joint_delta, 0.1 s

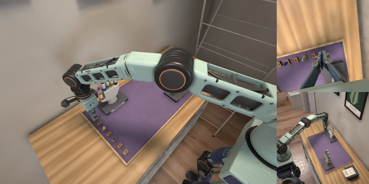R joints -25 73 5 40 -6 67 -62, 646 311 41, 0 0 -100, 100 1 0, 1. Torso joints 442. Base. Camera 219 416 658, 47 -47 -75, -71 -71 0

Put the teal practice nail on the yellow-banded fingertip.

R500488500506500505500499 B500500500
